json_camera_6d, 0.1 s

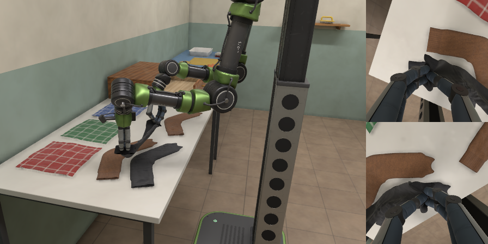R -119 -11 1388, -2 93 36, 72 -23 65, 0, tips 0 -8 145, 12 2 147, -12 2 145. L -213 89 1132, -3 93 36, -19 -36 91, 0, tips 0 7 145, 12 -3 146, -12 -4 146. Base. Camera 642, 3 -93 -37
{"right": {"position": [-0.119, -0.011, 1.388], "rotation": [-0.691, -0.279, 0.667, 0.723, -0.235, 0.650], "gripper": 0.000, "thumb": [0.000, -0.008, 0.145], "index": [0.012, 0.002, 0.147], "middle": [-0.012, 0.002, 0.145]}, "left": {"position": [-0.213, 0.089, 1.132], "rotation": [-0.982, 0.036, -0.187, -0.187, -0.363, 0.913], "gripper": 0.000, "thumb": [0.000, 0.007, 0.145], "index": [0.012, -0.003, 0.146], "middle": [-0.012, -0.004, 0.146]}, "base": [0.000, 0.000, 0.000]}

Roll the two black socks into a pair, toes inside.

{"right": {"position": [-0.119, -0.007, 1.390], "rotation": [-0.691, -0.279, 0.667, 0.723, -0.235, 0.650], "gripper": 0.000, "thumb": [0.000, 0.023, 0.125], "index": [0.012, -0.025, 0.131], "middle": [-0.012, -0.020, 0.132]}, "left": {"position": [-0.213, 0.094, 1.133], "rotation": [-0.982, 0.036, -0.187, -0.188, -0.363, 0.913], "gripper": 0.000, "thumb": [0.000, -0.024, 0.124], "index": [0.012, 0.020, 0.132], "middle": [-0.012, 0.020, 0.132]}, "base": [0.000, 0.000, 0.000]}
